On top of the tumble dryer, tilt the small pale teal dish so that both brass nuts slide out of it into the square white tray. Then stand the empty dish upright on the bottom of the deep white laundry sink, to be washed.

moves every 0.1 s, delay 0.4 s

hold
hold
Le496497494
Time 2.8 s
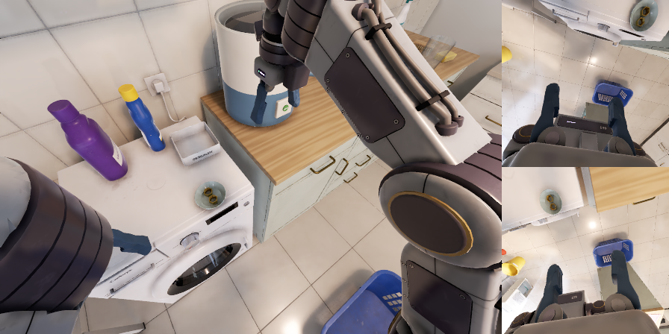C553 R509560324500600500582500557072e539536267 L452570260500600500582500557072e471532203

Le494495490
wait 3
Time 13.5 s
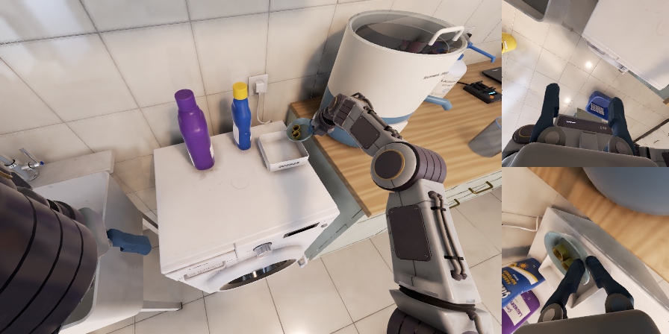C554 R558631385485589542590530469003e568571299 L455570261500600500583500556072e471531202

R491500496510500478500
R491501495510500478500
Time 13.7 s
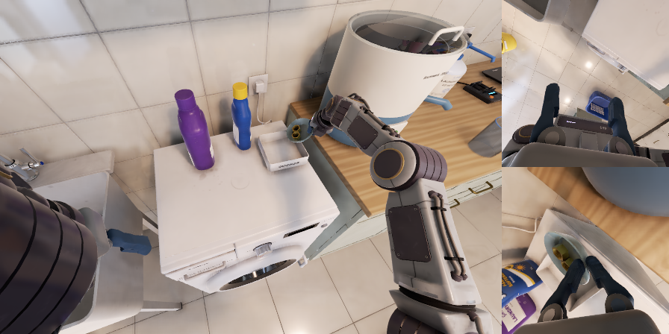C554 R558631385490589545592526469003e567569299 L455570261500600500583500556072e471531202

R489503495509500479500
R489504495509500479500
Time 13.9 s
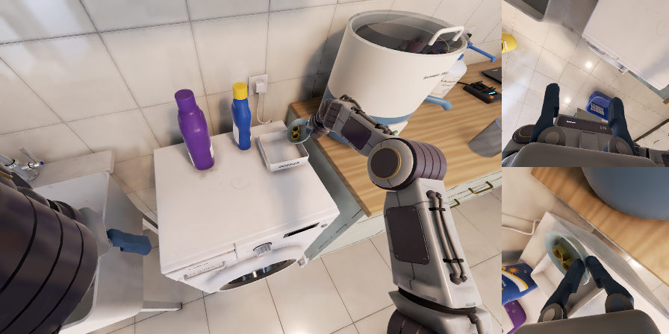C554 R556631385500587549594517471003e563567298 L455570261500600500583500556072e471531202

R488504495509500480500
R488503495509500480500
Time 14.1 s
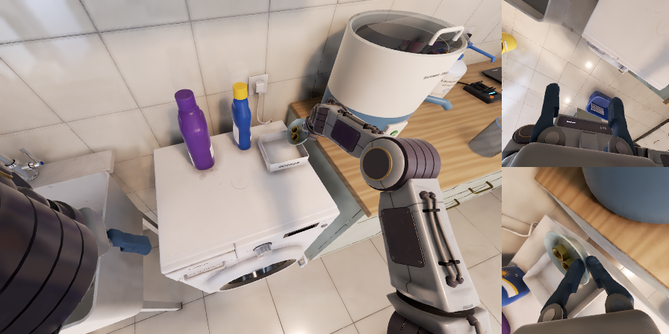C554 R555631384511583554596506471003e558565297 L455570261500600500583500556072e471531202

R488502495509500481500
R488501495509500481500
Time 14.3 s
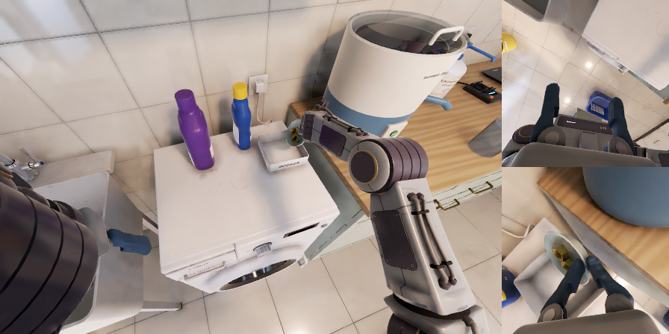C554 R553632383522578559596495471003e552564296 L455570261500600500583500556072e471531202

R488499495508500482500
R488499495508501482500
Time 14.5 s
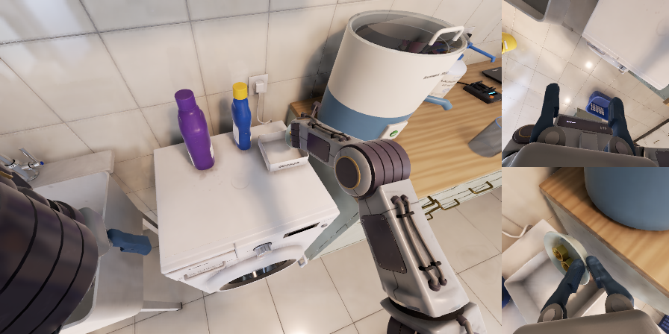C554 R551632383531572563594485471003e546566296 L455570261500600500583500556072e471531202

R488498495508500483500
R488499495508500483500
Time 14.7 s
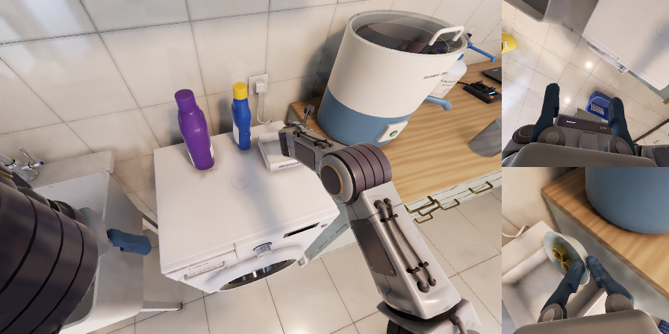C554 R550633382539564566592476470003e540568295 L455570261499600500583500556072e471531202

R488499495507500484500
R489500495507500485500
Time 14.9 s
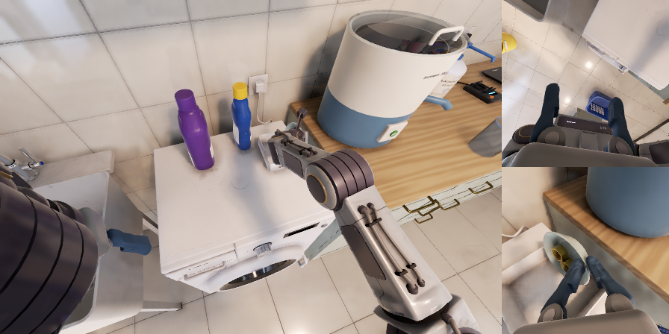C554 R548633381545556569589467468003e535571293 L455570261499600500583500556072e471531202

R490499496506500488500
R493500497505500491500
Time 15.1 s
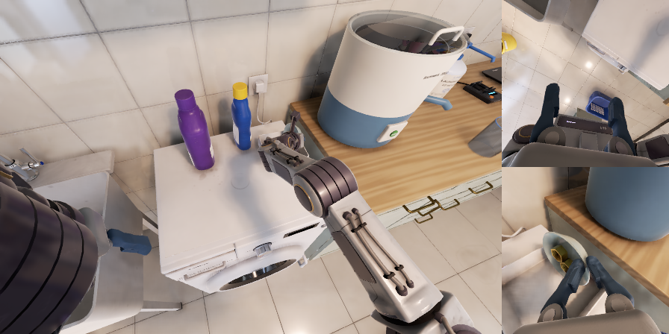C554 R545633380551548571585460466003e530575292 L455570261499600500583500556072e471531202

R496500499503500494500
hold
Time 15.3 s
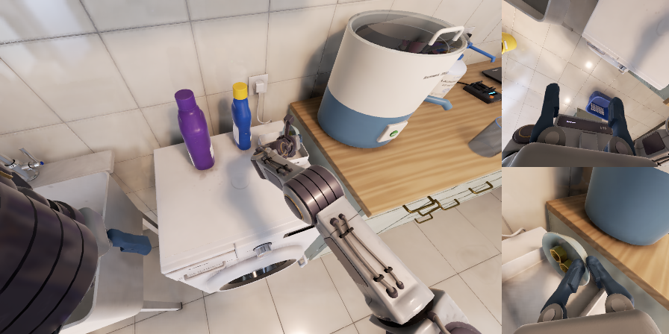C554 R544633379555540573581453465003e526580291 L455570261500600500583500556072e471531202

hold
hold
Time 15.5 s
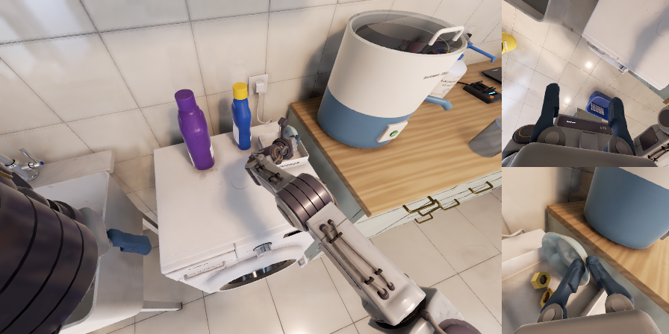C554 R542633378558533574577448463003e524585290 L455570261499600500583500556072e471531202

hold
hold
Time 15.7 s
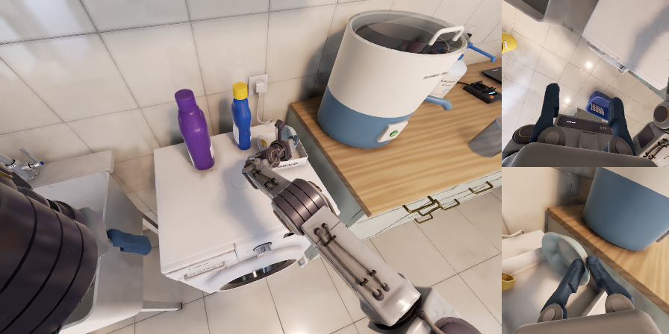C554 R541633378560529575575446462003e522587289 L455570261500600500583500556072e471531202

R502496499499500503500
R504491499497501507500
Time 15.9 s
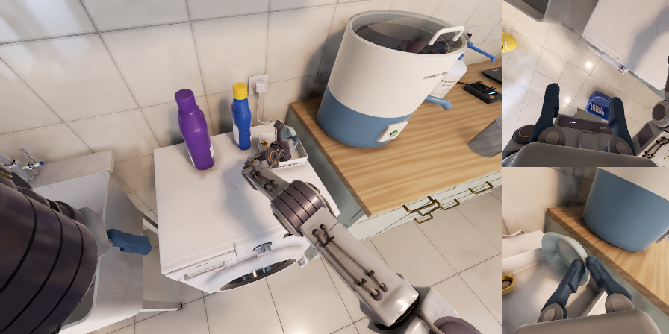C554 R541633378560528575574445462003e522588289 L455570261500600500583500556072e471531202

R507484498495501512500
R509480496494501517500
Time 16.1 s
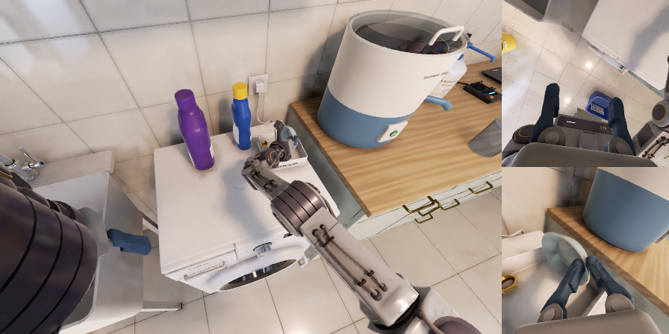C554 R541633378560528575574445462003e522588289 L455570261500600500583500556072e471531202

R510478494493501520500
R510478492492501522500
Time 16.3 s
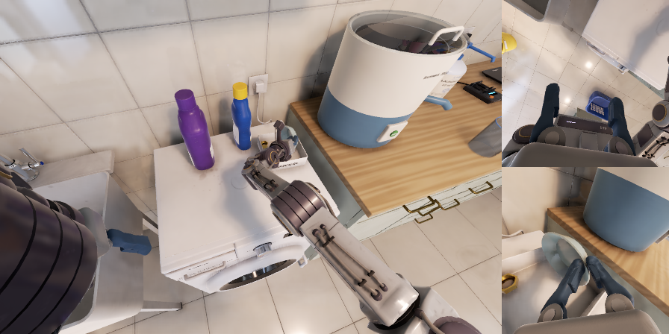C554 R541632378560529575574445462003e522587289 L455570261500600500583500556072e471531202

R509482490491501523500
R508486487491501523500
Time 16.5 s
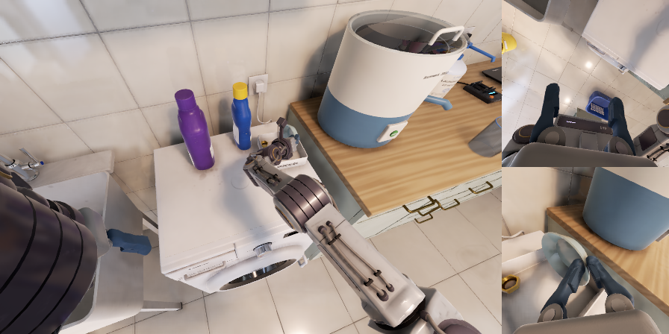C554 R542630378558534574577449463003e524582289 L455570261500600500583500556072e471531202

R507491483491502523500e542462496
R505495481492502522500e544468496
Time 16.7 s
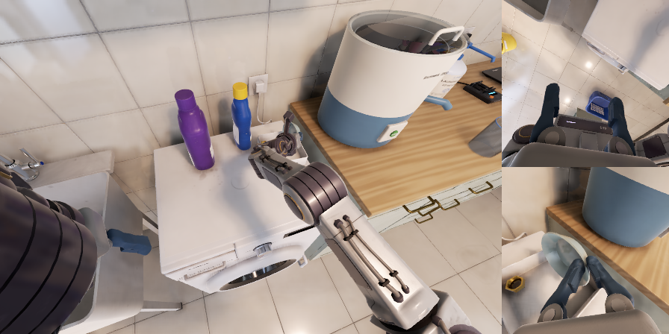C554 R544626377554543572582456464003e527572289 L455570261500600500583500556072e471531202

R504498479492502522500e545473495
R503501477492501523500e545477493
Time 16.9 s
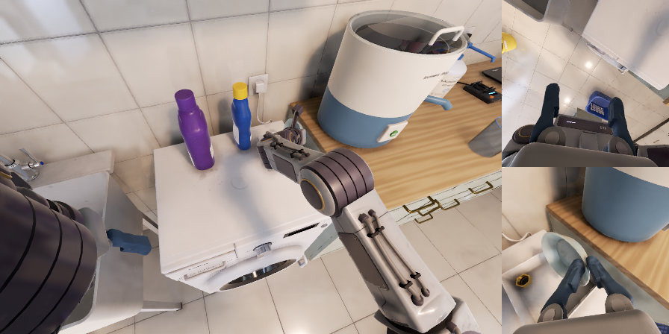C554 R545623375548553570587466466003e533563289 L455570261500600500583500556072e471531202

R501503475491501523500e545481492
R501506473491501523500
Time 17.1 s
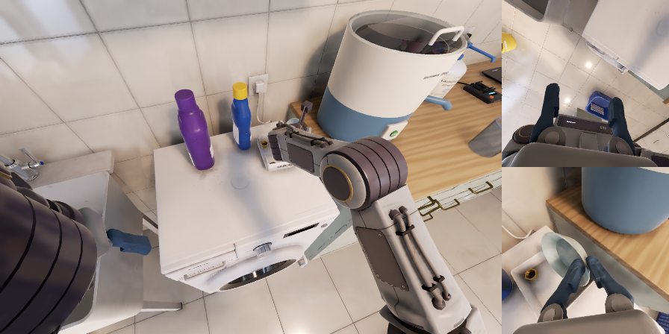C554 R546621373541563566591476466003e540556288 L455570261500600500583500556072e471531202

R499508472491501523500
R499510471491502522500
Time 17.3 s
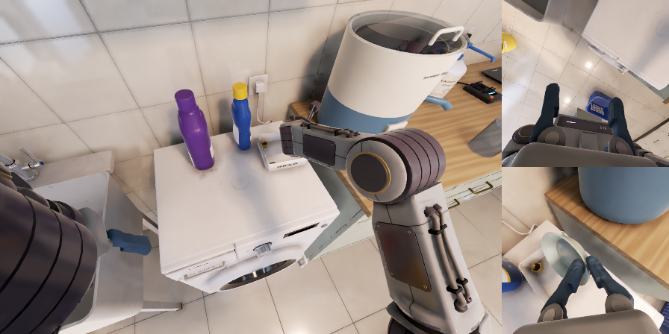C554 R547621369533570563593487466003e547551287 L455570261500600500583500556072e471531202

R497511470491502522500
R496512469491502522500
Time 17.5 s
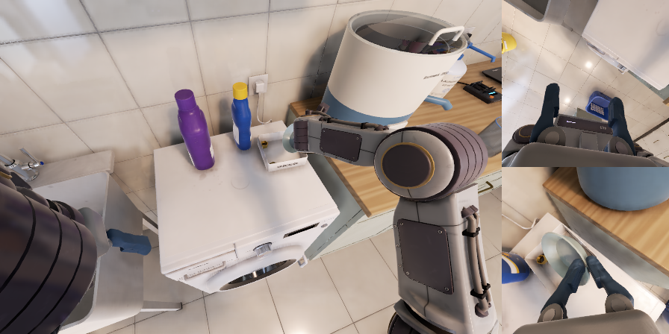C554 R547621365523577559594498466003e555547286 L455570261500600500583500556072e471531202

R495512469491501523500
R494513468491501523500
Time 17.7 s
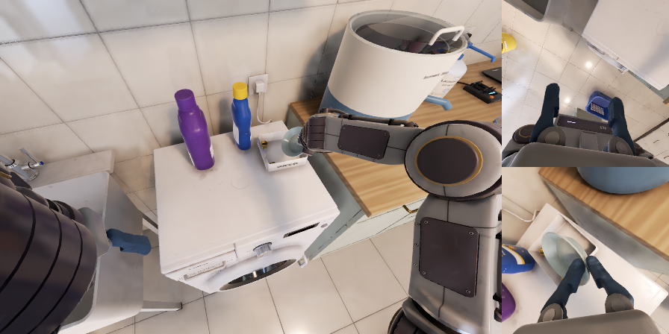C554 R547622360513582555593509465003e563545284 L455570261500600500583500556072e471531202

R494514468491501523500
R492514467491502523500
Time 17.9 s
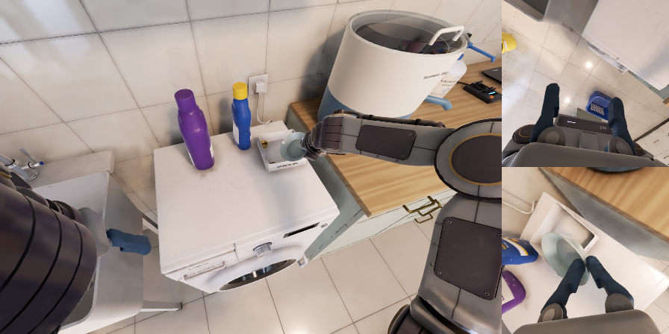C554 R547624355502586551591519464003e571544283 L455570261500600500583500556072e471531202

R491515467492501522500e536515490
R490514468492501521500e507494489
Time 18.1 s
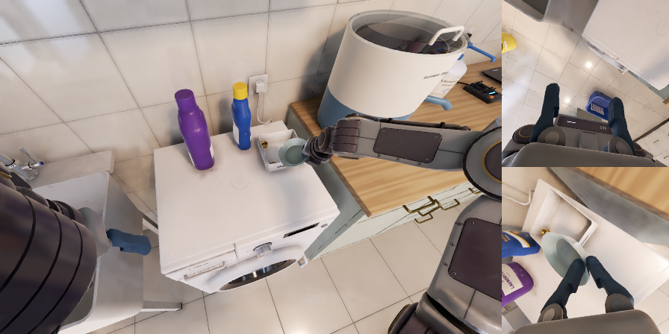C554 R546626350491588547588529462003e579545281 L455570261500600500583500556072e471531202

R491511473493501517500e493486491
R494507481495501513500e492488494
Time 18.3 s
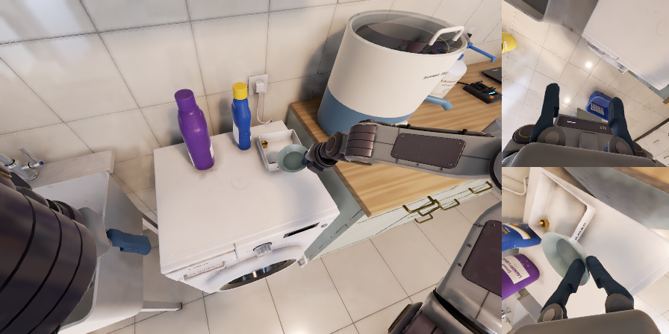C554 R545628344479588542583539460003e587547280 L455570261500600500583500556072e471531202

R497504489497501508500
hold
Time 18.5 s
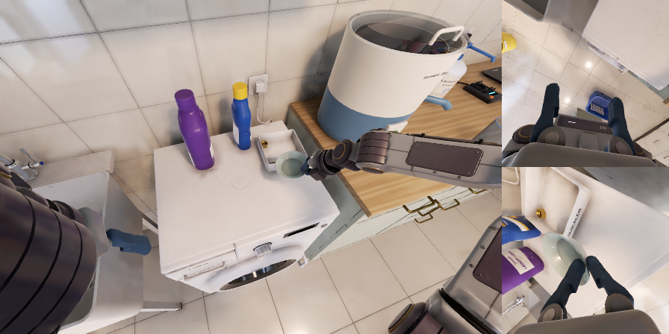C554 R543630339468587539577548457003e594550278 L455570261500600500583500556072e471531202

hold
hold
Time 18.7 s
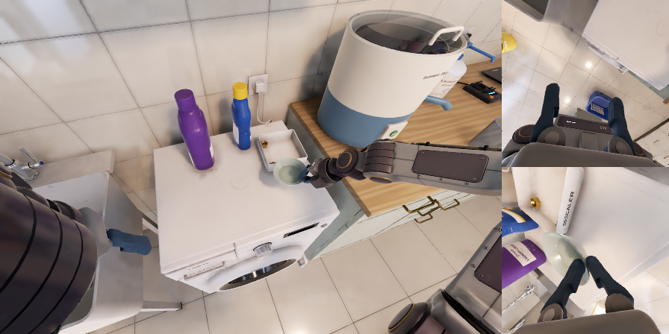C554 R541633333459584535571554454003e593548276 L455570261500600500583500556072e471531202

hold
B501501502
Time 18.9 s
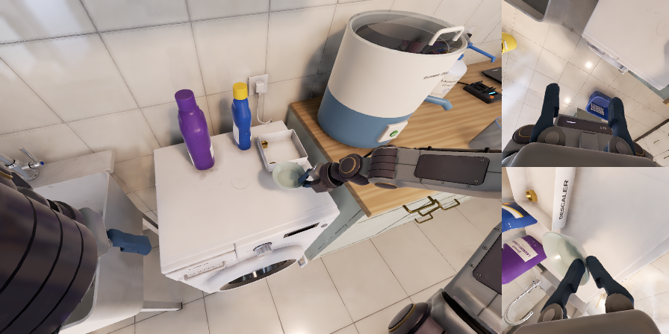C554 R540634331454582534567557453003e593547276 L455570261500600500583500556072e471531202

B505504509
B512510518
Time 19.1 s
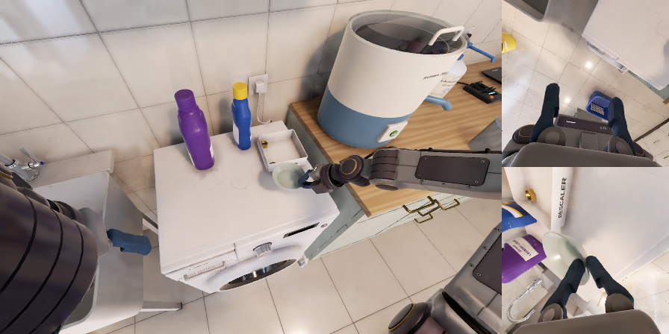C554 R540634331453582533567557452003e593547276 L455570261500600500583500556072e471531202

R498499501 B519516529
B525522538
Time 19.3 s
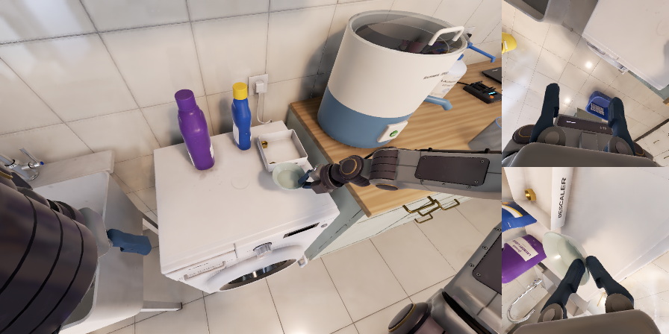C554 R540634331453582533567557452003e593547276 L455570261500600500583500556072e471531202

B530526547
B534531555
